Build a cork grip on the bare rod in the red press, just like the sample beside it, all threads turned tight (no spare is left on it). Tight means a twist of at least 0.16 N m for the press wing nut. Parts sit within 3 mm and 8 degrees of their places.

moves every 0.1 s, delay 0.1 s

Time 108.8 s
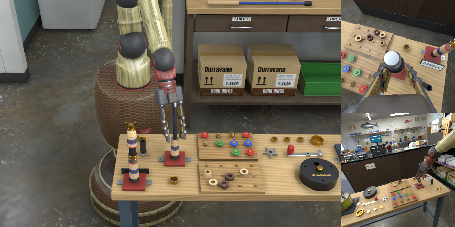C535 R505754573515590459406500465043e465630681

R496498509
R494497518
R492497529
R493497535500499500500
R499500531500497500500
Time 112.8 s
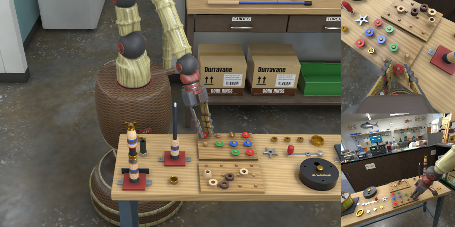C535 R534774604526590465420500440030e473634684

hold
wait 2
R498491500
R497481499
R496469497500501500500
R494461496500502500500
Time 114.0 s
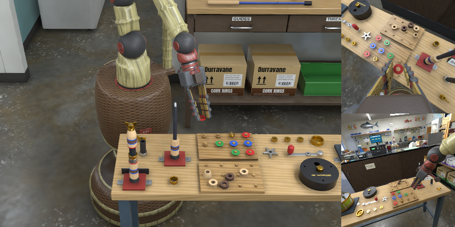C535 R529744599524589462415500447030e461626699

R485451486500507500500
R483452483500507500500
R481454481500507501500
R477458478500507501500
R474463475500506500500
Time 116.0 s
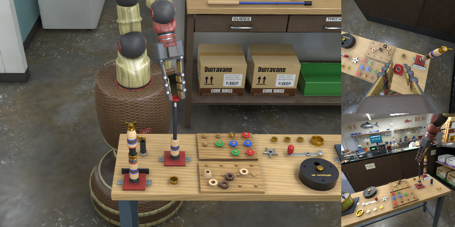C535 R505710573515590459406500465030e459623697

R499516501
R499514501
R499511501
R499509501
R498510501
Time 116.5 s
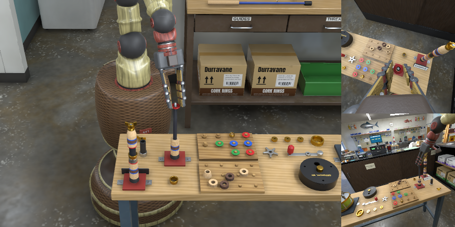C535 R505718573515590459406500465030e460624695

R499516501
R499521501
R499527500
R499529500
R499531501
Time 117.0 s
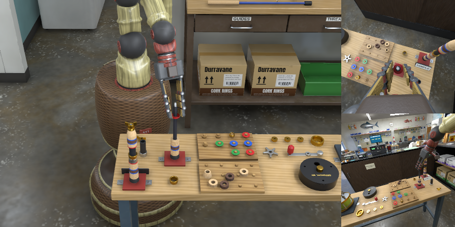C535 R505730573516590459406500465030e461625691

R499533501
R499531501
R499530501
R499525501
R499521501
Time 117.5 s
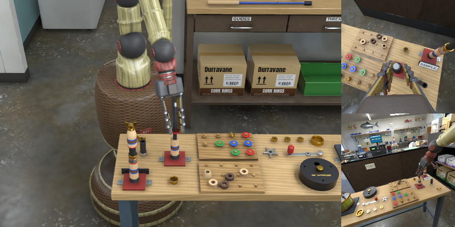C535 R505748573516590459406500465030e464628684

R499515501
R499510501
R499504501
hold
R499500500
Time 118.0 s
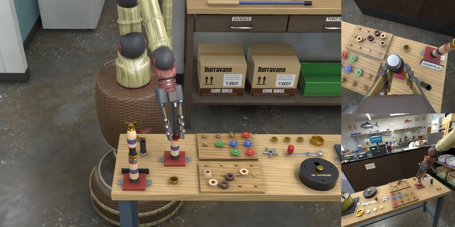C535 R505753573515590458406500465030e465629682

hold
R499499500500500500500
hold
hold
hold
R499499501500500500513
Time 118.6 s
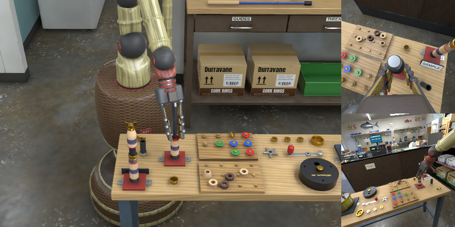C535 R505753573515590459406500465030e465630682

hold
hold
hold
hold
hold
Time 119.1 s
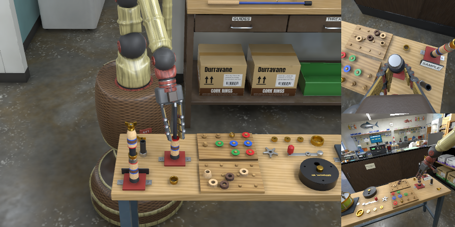C535 R505753573515590459406499465038e465630682

hold
hold
hold
R496498506
R492498513
R485498519
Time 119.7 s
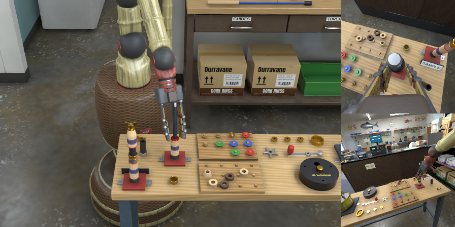C535 R504753574515590459406500465043e464629684

R477499522
R467501518500503500500
R460503512500506500500
R460504505501507500500
R464504499501506500500
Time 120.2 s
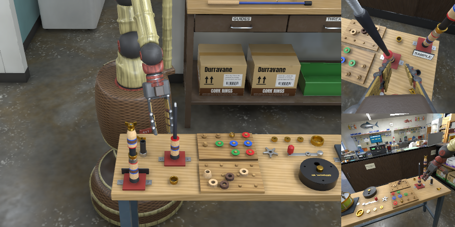C535 R488754583513589457405500470043e459628693

R472503496500505500500
R479502496
R484501498500502501500
R488500498500502501500
R492500499
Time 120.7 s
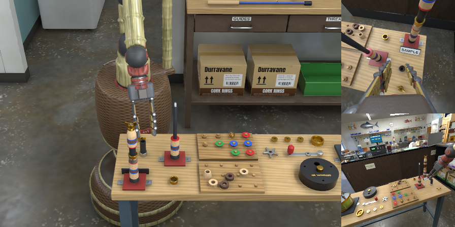C535 R476756581511590457403500476043e458628691

R495500499500501500500
hold
hold
R499498501
hold
R499499501
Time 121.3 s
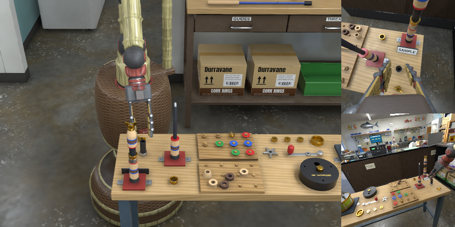C535 R475756580510590457403500477043e458628691

R499505501
R499512501
R499516501
R499516501
R499512501
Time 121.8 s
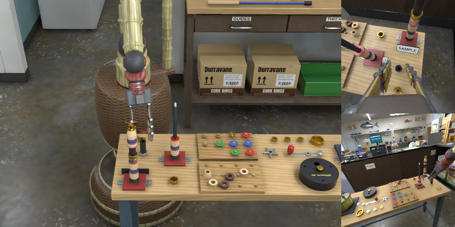C535 R474763580510590457403500477043e458630687

R500507501
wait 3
R499499501
R499499501500500500471
hold
hold
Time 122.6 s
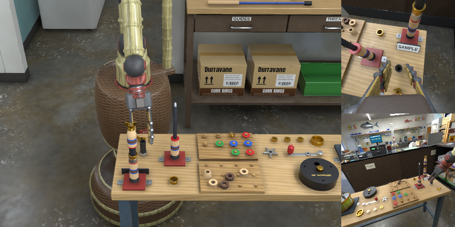C535 R475765580510590457403500477043e458631685

hold
hold
hold
hold
hold
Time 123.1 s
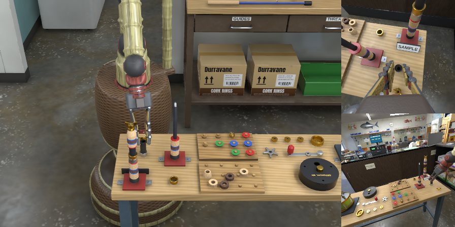C535 R475765580510590457403500477022e458631685

hold
hold
hold
R499498500500500500490
hold
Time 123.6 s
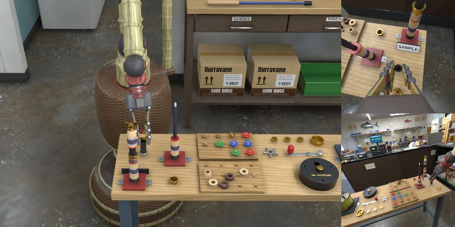C535 R475765580510590457403500477022e458631685

hold
hold
hold
hold
R500490501
R501480501
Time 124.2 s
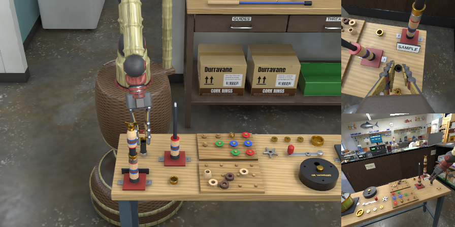C535 R475764580510590457403500477022e458630686

R502468501
R504460500500499500500
R506453499500498500500
R508449498500497500500
R509447498500497500500
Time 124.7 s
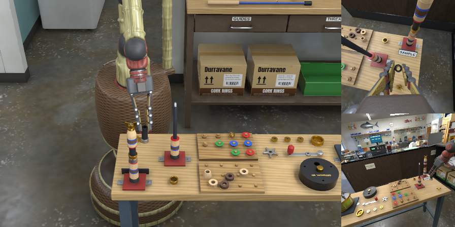C535 R477742580511590457403500475022e457626698

R509446498500497500500
R510447498500497500500
R511447498500497499500
R512448497500497499500
R513448496500497500500
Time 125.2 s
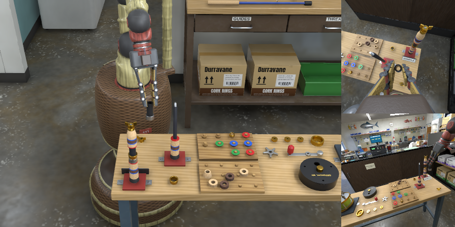C535 R483714578513590458405500470022e456623707

R517451495500497500500
R522454495500497500500
R526465494
R528478493500498499500
R525491493
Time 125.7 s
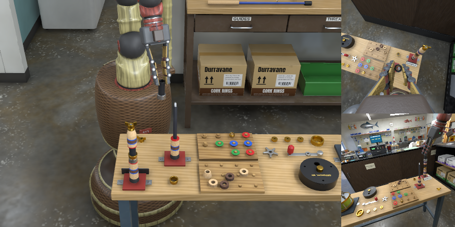C535 R496694575514590459406499466022e456621704

R521499494
R515503497
R509504499
R505502499
R503501499
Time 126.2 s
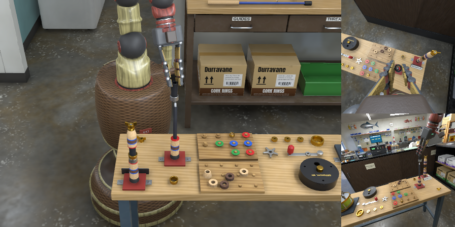C535 R504695573515590459406500465022e458621700

hold
hold
hold
R498504502
R498510503
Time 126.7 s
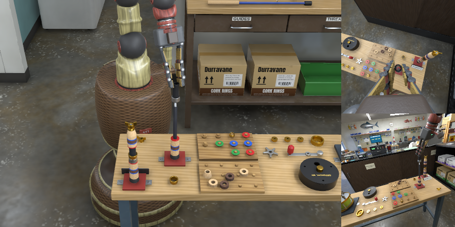C535 R505697573515590459406500465022e458621700

R498513502
R499512501
R499509501
R499508501
R498509501
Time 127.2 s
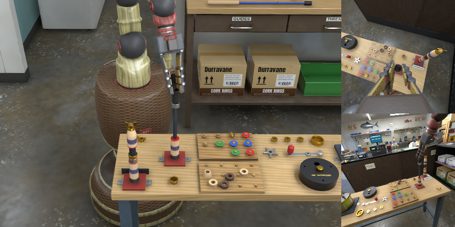C535 R505703573515590459406500465022e458622699

R498512501
R499516501
R499520501
R499525500
R499529500
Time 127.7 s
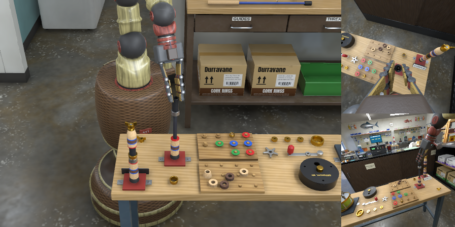C535 R505714573515590459406500465022e459623697

R499530501
R499531501
R499529501
R499527501
R499523500
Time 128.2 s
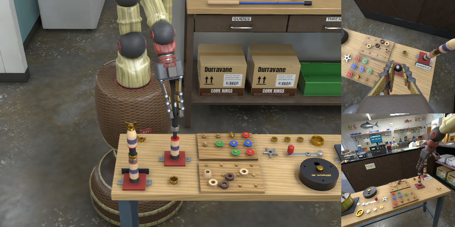C535 R504731573516590459406500465021e461625692

R499519501
R499514501
R499508501
R499503501
hold
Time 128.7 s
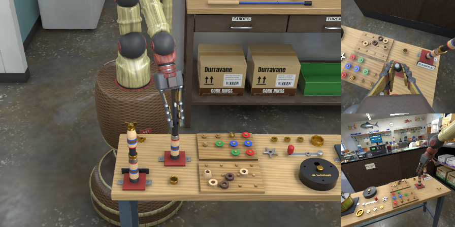C535 R504738573515590459406500465021e462626689

hold
R499499500500500500522
hold
hold
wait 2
R499498501
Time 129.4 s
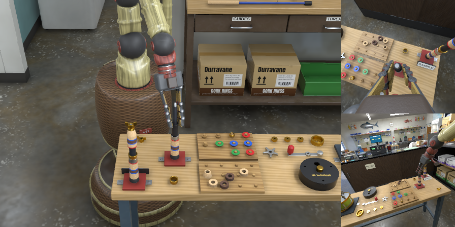C535 R505739573515590459406500465032e462626688

hold
hold
R498498502
R495496508
R491493516
